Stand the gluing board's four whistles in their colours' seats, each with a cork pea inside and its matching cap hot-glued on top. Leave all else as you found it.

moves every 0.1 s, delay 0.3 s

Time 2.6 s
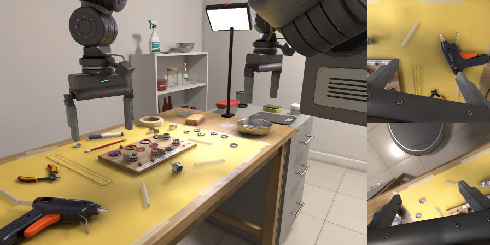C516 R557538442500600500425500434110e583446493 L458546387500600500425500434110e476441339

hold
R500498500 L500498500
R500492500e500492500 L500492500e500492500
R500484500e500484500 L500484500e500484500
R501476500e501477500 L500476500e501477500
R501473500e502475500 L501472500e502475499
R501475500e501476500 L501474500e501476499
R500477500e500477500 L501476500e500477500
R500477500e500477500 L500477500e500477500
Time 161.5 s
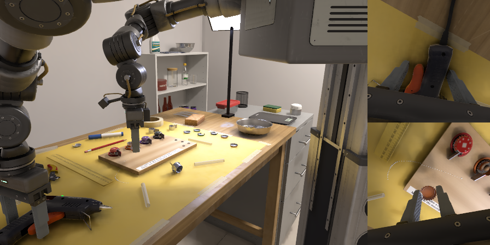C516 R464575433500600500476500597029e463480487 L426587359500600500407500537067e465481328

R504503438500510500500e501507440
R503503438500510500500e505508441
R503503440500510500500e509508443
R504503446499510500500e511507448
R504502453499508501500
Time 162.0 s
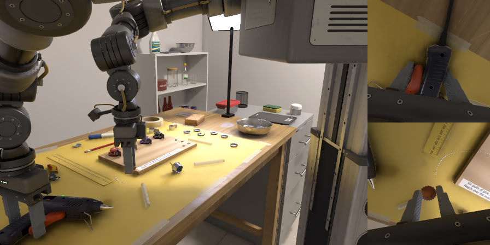C516 R467577402500600500494500600029e460482456 L426587359500600500407500537056e465481328

R502501466500506501500
R501501479500504500500
R500501490
hold
hold
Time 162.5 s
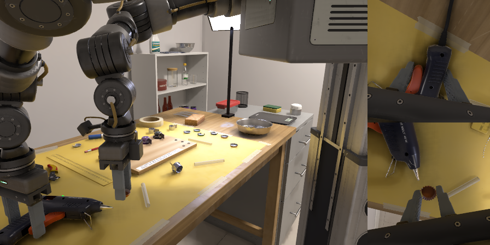C516 R469578377500600500509500600029e466485432 L426587359500600500407500537056e465481328

hold
hold
R501504501
R501510501
R500520500500501501500
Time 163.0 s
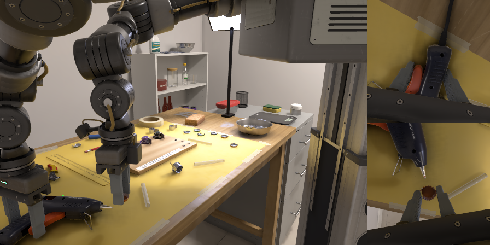C516 R469579374500600500511500599029e467485430 L426587359500600500407500537056e465481328

R498525500
R492520501
R485510502
R485504502
R489503502
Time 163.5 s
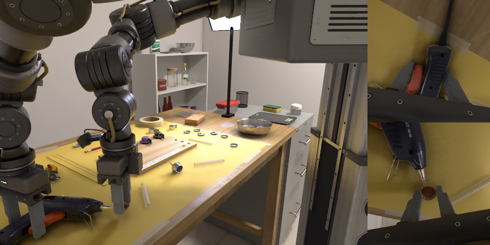C516 R469585375500600500511500599029e469490429 L426587359500600500407500537056e465481328

R494501501
L500500500500500500490
L498500501500501500490
R500500500 L497500501500501500490
L497499502500500500490
